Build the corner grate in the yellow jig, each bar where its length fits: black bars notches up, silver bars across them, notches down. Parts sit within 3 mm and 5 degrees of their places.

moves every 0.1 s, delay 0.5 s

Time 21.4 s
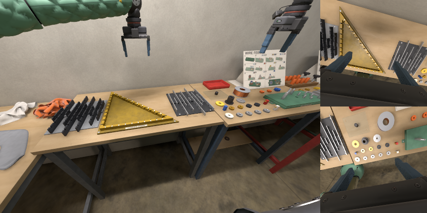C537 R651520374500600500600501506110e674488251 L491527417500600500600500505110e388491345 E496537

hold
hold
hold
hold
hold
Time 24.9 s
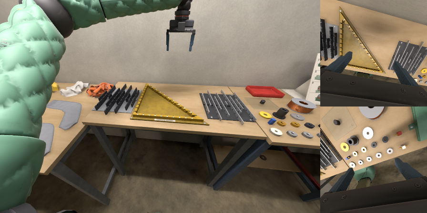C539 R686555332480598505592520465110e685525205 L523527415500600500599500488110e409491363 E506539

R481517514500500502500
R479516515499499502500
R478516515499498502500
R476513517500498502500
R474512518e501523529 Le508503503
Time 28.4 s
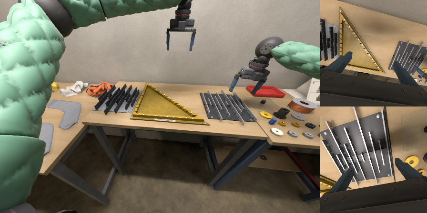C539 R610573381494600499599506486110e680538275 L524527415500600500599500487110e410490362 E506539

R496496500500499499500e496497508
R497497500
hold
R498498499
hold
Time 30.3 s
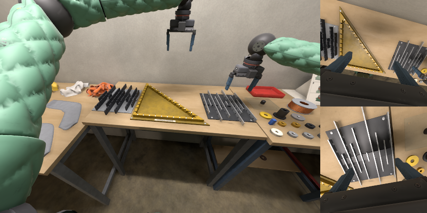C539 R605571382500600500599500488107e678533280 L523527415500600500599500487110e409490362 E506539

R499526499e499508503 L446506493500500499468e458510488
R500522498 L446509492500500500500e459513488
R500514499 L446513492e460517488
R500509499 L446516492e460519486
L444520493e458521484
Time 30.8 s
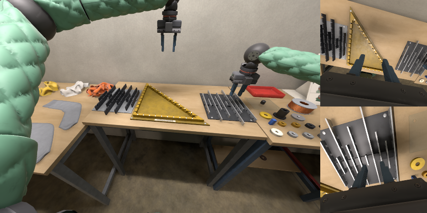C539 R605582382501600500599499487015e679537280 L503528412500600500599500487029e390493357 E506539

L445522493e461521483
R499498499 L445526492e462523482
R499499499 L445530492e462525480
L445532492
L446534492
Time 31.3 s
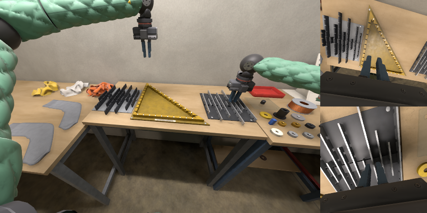C539 R605590382501600500599499487016e679539279 L477535410500600500599500487015e370498350 E506539

L450535493
L457534494e475523481
L463534495e480518483
L471534495
L479532496
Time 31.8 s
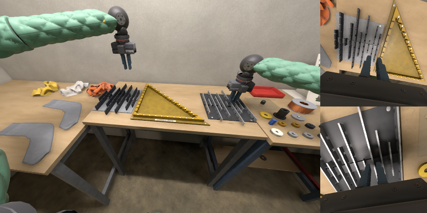C539 R606590382501600500599499487016e680539279 L446553406500600500599500487015e342513335 E506539

L486530497
L493526499
L497523499
L499519499
L500516499e503504505
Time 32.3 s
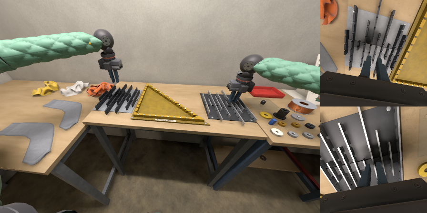C539 R606590382501600500599499487016e680539280 L428572405500600500599500487015e330524325 E506539

L501513499
L500509499
L500506499
L500503499
L500501499
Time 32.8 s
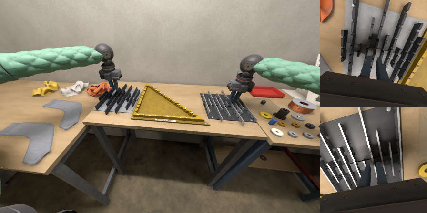C539 R606590382501600500599499487016e680539280 L426584405500600500599500487015e329529324 E506539

hold
hold
hold
hold
hold
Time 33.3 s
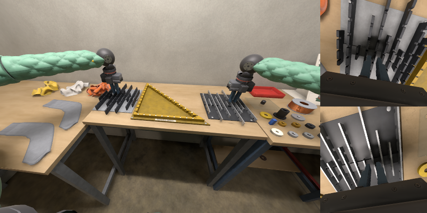C539 R606590382501600500599499487016e680539280 L427588405500600500599500487015e328530324 E506539

R501499499 L501497498
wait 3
L500503499
L500508500
L500510500
L500509499
L500506499
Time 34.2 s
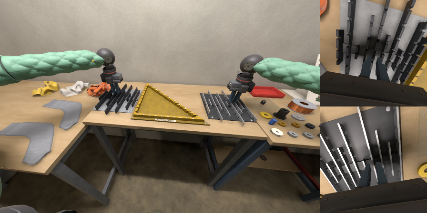C539 R606590382501600500599499487016e680539279 L427587404500600500599500488015e328530324 E506539

L500503499500500500485
hold
hold
hold
L499498499
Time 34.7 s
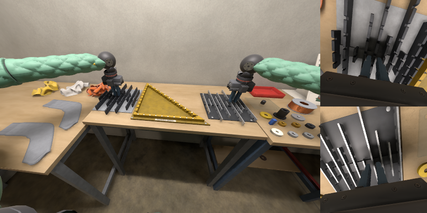C539 R606590382501600500599499487016e680539279 L427592404500600500599500488015e329531325 E506539

L499493499
L500486499
L500474499e505489504
L501467498500499500500
L507468495501496500500
L516476491500491500500
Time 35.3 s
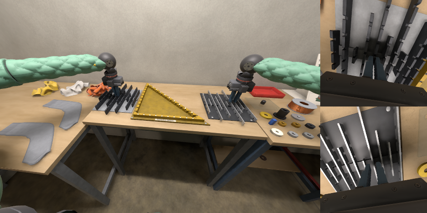C539 R606590382501600500599499487016e680539279 L427592404500600500599500487006e329532325 E506539

L528485484500484500500
L539494478500478500500
L546498474500474500500e521489522
L549497472500472500500e524486524
L551497470501471500500e528485526
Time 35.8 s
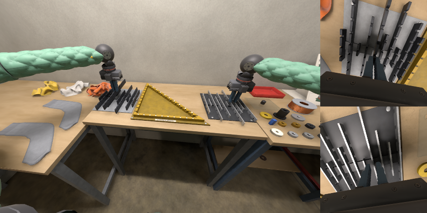C539 R606590382501600500599499487016e680539279 L429580403500600500600500492006e330526325 E506539

L551497470501471500500e530486527
L550497471500472500500e533486528
L550497472500472500500e537486529
L550498471500471500500e538485528
L549497471500471500500e541484527
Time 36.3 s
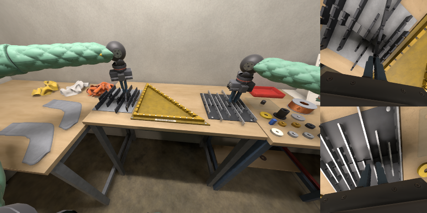C539 R606590382501600500599499487016e680539279 L448578392499600500595501531006e337521332 E506539

L549497472501472499500e543483525
L546497473501473499500e543484523
L541497476500476500500e541486521
L533498480500481500500e536490517
L526501484500485500500e529494514
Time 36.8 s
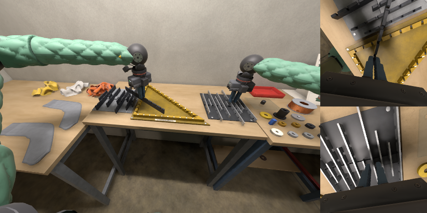C539 R606590382501600500599499487016e679539279 L477579375498600500560501580006e358511347 E506539

L518504488500489499500e522499511
L509508494500494499500e514503508
L503511497500497500500
L500509498
L500505499
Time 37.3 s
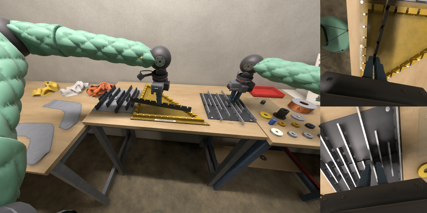C539 R605590382501600500599499487016e679539279 L499579362498600500521500598006e377502356 E506539

hold
L499499499
hold
hold
hold
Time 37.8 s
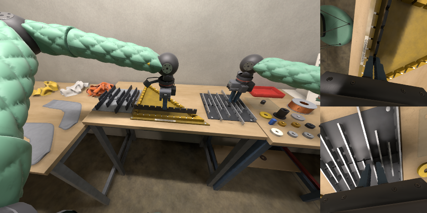C539 R605590382501600500599499487016e679539279 L503584360498600500512500599006e380504358 E506539

hold
hold
L498498499
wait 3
L499498499
L499501499
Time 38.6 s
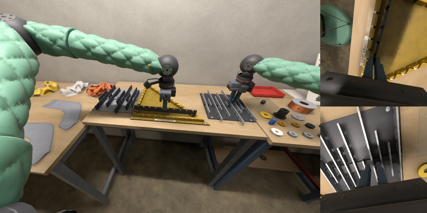C539 R605590382501600500599499487016e679539279 L503585360498600500512500599006e380504358 E506539

L499503499500500499500
L500503499
L501501499
L502499499
L502499499
L501501499
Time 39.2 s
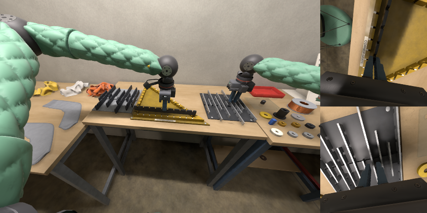C539 R605590382501600500599499487016e679539279 L502586360498600500512500599006e380505358 E506539

L500503499
L499504499
L498504499500500499500
L498503499500500498500
L498503499
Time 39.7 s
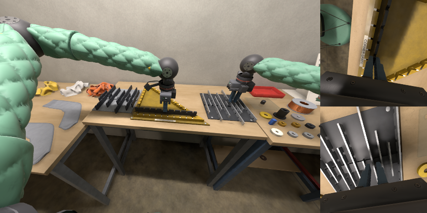C539 R606590382501600500599499487016e679539279 L503588360499600500512500599006e381506359 E506539

L499503499
L499503499
hold
hold
L499500499500500500510
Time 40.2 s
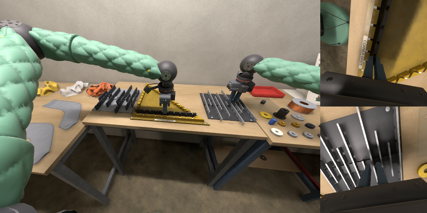C539 R605590382501600500599499487016e679539279 L503590360500600500512500599006e380508359 E506539

L499499499500500500509
L499498499
L499495499
L499491499
L498485500500501500500
L493480503500504500500e494493495
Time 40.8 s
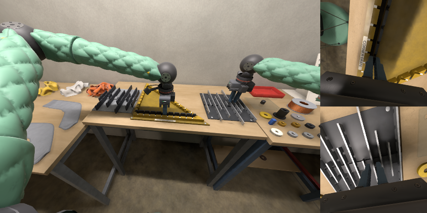C539 R605590382501600500599499487016e679539279 L503592360500600500512500599012e380509360 E506539

L486477507500509500500
L475483515500517500500
L465493521500524499500
L457498526500528500500e464521486
L453499528501531500500e465519483
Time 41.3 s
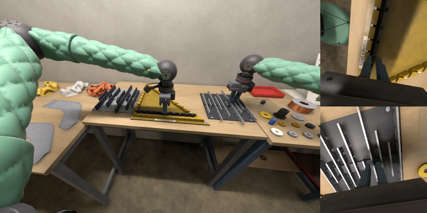C539 R605590382501600500599499487016e679539279 L503588360500600500514500599015e378506358 E506539

L454499528501531500500e467516482
L454499528500531500500
L454498528500532501500
L454499528500532501500
L454499528501532500500e477514483
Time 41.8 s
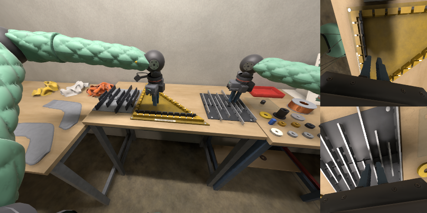C539 R605590382501600500599499487016e679539280 L489582370501600499545500589015e364510352 E506539

L454499528501531500500e480512484
L455500527501530500500e483512486
L460502524500528500500
L467507520500523501500
L475510515501518501500
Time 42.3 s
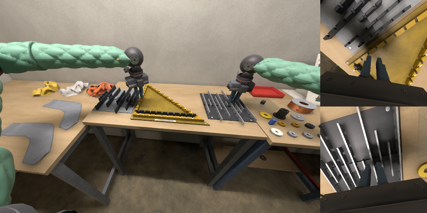C539 R606590382501600500599499487016e680539279 L463583387500600499589500545015e344520339 E506539

L482509511501512500500
L490506505500507500500
L495502502
hold
hold
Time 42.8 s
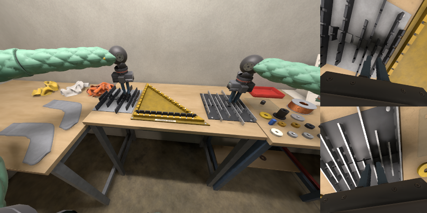C539 R606591382501600500599499487016e680539279 L443585400500600500600500497015e336527332 E506539

hold
hold
hold
L501498499
hold
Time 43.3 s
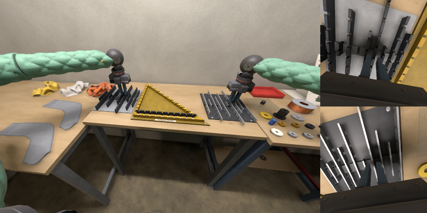C539 R606591382501600500599499487016e680539279 L439588403500600500599500488015e334528331 E506539

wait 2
L500505499
L500511499500501500500
L499514499
L499513499e504503505
L500509499
L500503499500500500485
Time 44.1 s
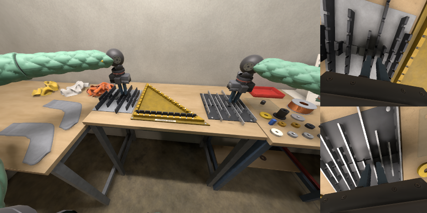C539 R606591382501600500599499487016e680539279 L439588403500600500599500488015e335528331 E506539

L500501499
hold
hold
L500498499
L499493499
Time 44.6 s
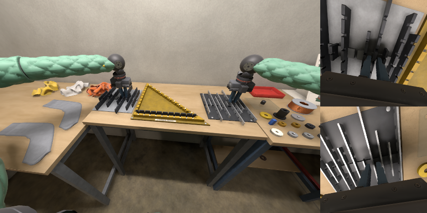C539 R606590382501600500599499487016e680539279 L439594403500600500599500487015e335529332 E506539

L499486499
L500475499
L501467498501499500500
L506468496501496500500
L512476493500491500500
L521488488500484500500e513490512
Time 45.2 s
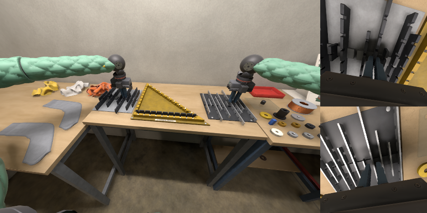C539 R606590382501600500599499487016e680539279 L439594403500600499599500487006e335529332 E506539

L530494483500478500500e518489516
L536497479500474500500e520489518
L540497477500472500500
L541497476501471500500
L540497477501471500500
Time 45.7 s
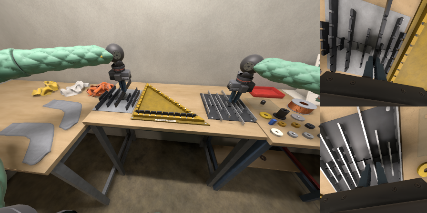C539 R606590382501600500599499487016e680539279 L443581401500600500600500497006e337524333 E506539

L540498477500471500500e529488522
L540497477500470500500e531486522
L540497476500470500500e531487521
L539498477500471500500e533488521
L538498477501471500500e534488520
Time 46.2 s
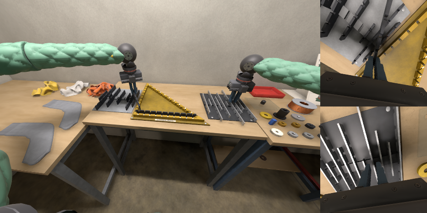C539 R606590382501600500599499487016e680539279 L462580390499600501589500545006e347518341 E506539

L536498478501473500500e534488518
L532498480500476500500e532489516
L526498484500480500500e526491513
L519500489500485499500
L513504491500489499500
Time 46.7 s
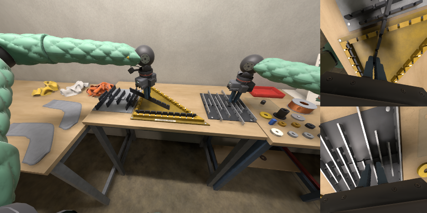C539 R606590382501600500599499487016e679539279 L481580379498600500557501582006e360511349 E506539

L507509495500494500500
L503511497500497500500
L501510498
L499506499
hold
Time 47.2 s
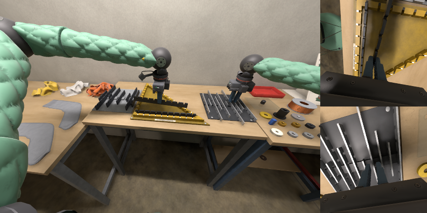C539 R605590382501600500599499487016e679539279 L498581369498600500517500599006e375505356 E506539

hold
hold
hold
hold
L498498499
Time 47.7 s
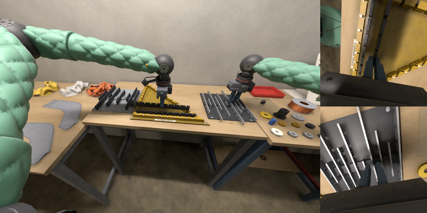C539 R605590382501600500599499487016e679539279 L500587368498600500512501599006e377507358 E506539

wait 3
L499498499
L500501500
L500503500
L500503499
L501501499
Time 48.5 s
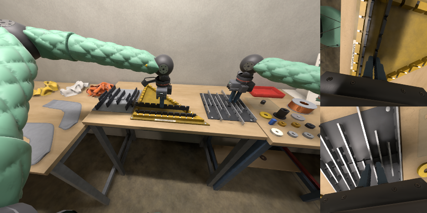C539 R605590382501600500599499487016e679539279 L499587368498600500513500599006e377507358 E506539

L502500499
L502500499
L500501498
L499503499
L498504499500500499500
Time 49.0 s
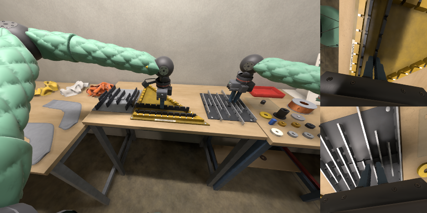C539 R605590382501600500599499487016e679539279 L500589368498600500513500599006e377508358 E506539

L498503499500500498500e500504501
L498502499
L499502499
L499504499
L499503499
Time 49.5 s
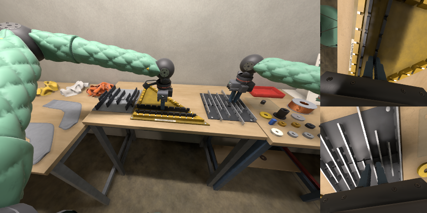C539 R605590382501600500599499487016e679539279 L500591368499600500513500599006e378510359 E506539

hold
L499500499
hold
hold
L499500499500500500510
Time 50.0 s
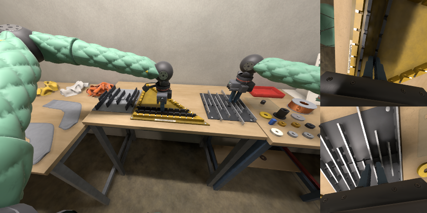C539 R605590382501600500599499487016e679539279 L500594368500600500513500599006e377510359 E506539

L499499499500500500509
L499498499
L499496499
L499491499
L498485500
L495477501500502500500
L489474503500505500500
L476481508500511499500e480502489
